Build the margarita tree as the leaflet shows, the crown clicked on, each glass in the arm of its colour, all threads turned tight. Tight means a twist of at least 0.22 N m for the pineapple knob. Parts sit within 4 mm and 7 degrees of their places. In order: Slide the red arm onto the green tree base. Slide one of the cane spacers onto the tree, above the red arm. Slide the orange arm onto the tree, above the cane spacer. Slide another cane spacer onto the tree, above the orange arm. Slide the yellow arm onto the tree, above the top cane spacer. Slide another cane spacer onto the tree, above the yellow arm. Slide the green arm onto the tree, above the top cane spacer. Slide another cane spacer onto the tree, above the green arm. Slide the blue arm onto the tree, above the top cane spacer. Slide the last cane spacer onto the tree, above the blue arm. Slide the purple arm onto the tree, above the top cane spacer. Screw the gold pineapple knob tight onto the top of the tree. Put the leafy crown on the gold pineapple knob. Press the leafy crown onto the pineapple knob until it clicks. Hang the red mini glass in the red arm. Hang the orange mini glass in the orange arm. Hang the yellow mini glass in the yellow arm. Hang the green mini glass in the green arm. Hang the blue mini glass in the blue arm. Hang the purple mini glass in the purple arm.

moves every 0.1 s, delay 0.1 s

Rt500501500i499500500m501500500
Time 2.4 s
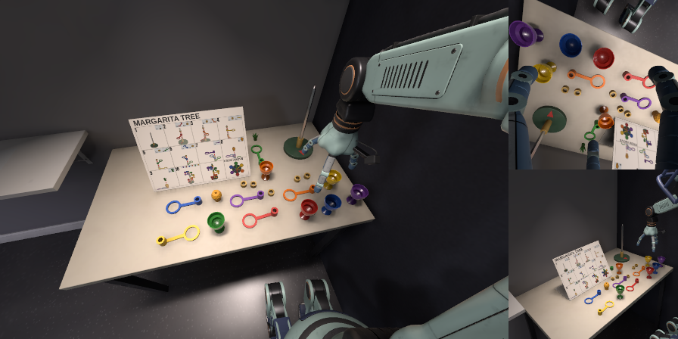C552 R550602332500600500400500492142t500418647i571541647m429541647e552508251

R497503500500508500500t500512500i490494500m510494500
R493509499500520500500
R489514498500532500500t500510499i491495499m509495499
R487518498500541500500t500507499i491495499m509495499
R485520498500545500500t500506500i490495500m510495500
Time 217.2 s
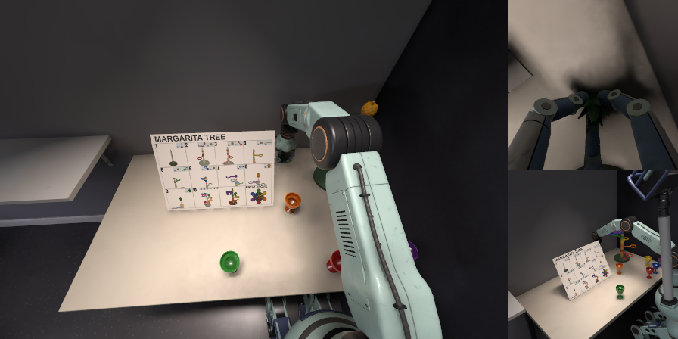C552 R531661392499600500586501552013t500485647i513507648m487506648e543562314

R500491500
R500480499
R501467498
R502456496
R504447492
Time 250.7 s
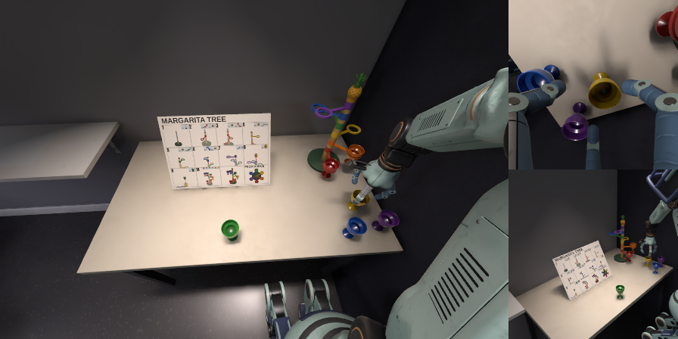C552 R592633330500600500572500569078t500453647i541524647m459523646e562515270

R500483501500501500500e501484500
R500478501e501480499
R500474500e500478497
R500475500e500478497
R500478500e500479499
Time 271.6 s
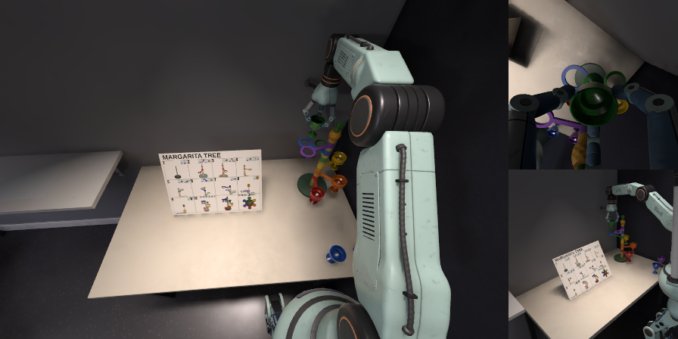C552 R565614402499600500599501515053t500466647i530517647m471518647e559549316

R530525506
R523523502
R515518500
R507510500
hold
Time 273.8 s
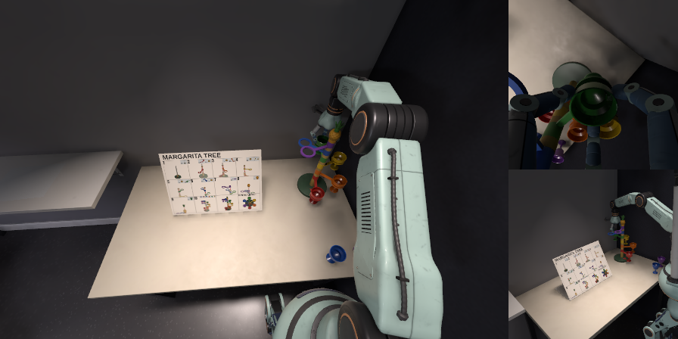C552 R576642404500600499599500514053t500466647i530517647m471518647e564559320

hold
R500500500
hold
Rt500489500i510506500m490506500
Rt500475498i517510499m483510499
Rt500473497i518510499m482510499
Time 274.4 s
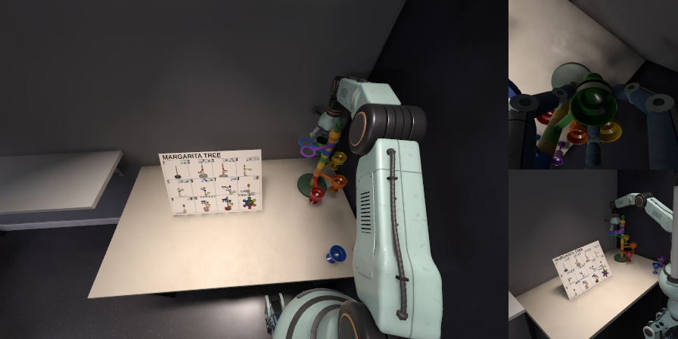C552 R576643404500600500599500514062t500460647i534519647m467520647e564559321

Rt500492499i508505499m492504499
Rt500507501i498499500m501499500
Rt500511501i495497500m504497500
Rt500507501i495497500m504497500
hold
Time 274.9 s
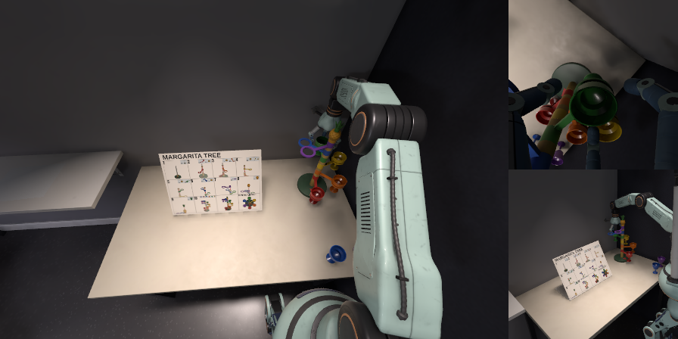C552 R576643404500600500599500514082t500451646i543524646m458525647e564559321

hold
hold
hold
R500491500
R501480499
R505468497
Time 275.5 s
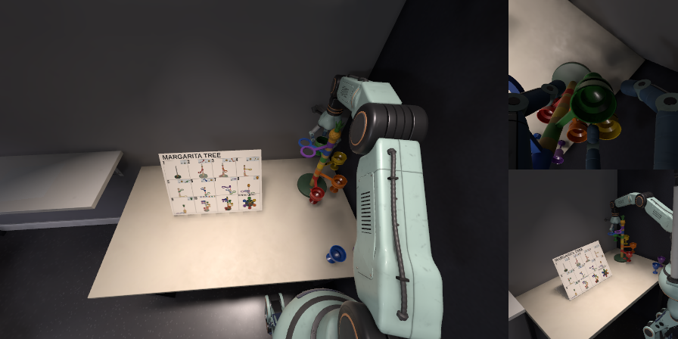C552 R576637403500600500599500514078t500453647i541523646m459523647e564558320

R511461493
R519454488
R525450485
R527448484
R526448483
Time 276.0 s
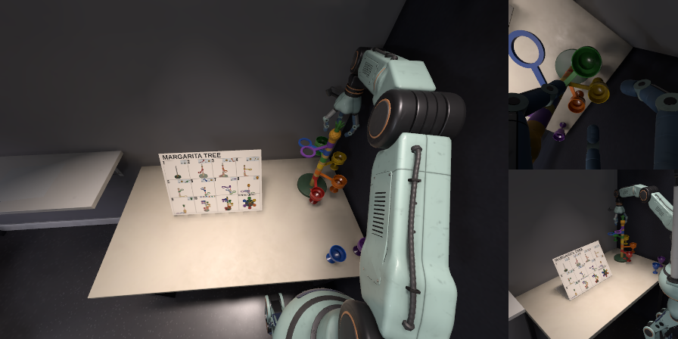C552 R586614398500600500599500514078t500453647i541523646m459523647e568547313

R522448479500499500500
R518449475
R512451469
R506453464499500500500
R501459461
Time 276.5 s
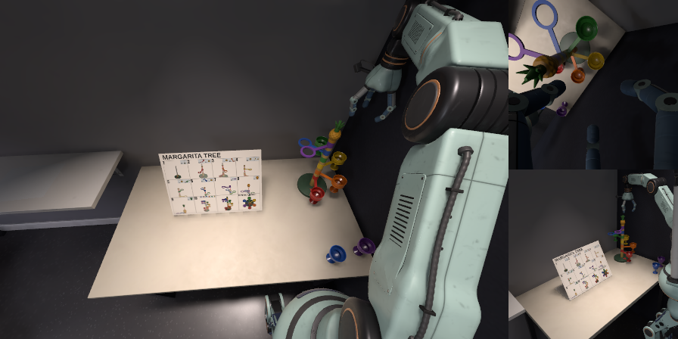C552 R595587383500600500599500515078t500453647i541523646m459523647e570532300

R498465462
R497474470
R497483480
R498492491
R499498498
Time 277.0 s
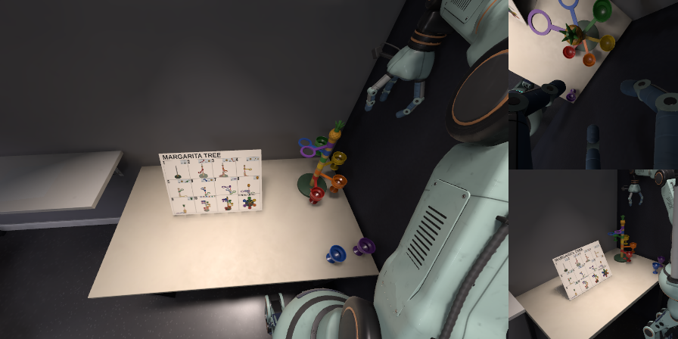C552 R594574369500600500599500515078t500453647i541523646m459523647e567522287

hold
hold
R500500500
B500503500
B501507500
B502512500
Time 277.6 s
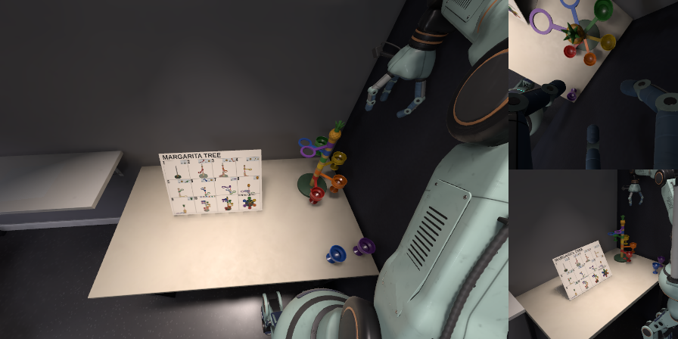C552 R594574369500600500599500515078t500453647i541523646m459523647e566522287

B503517500
B503521500
B504525500
B505529500
B505532499
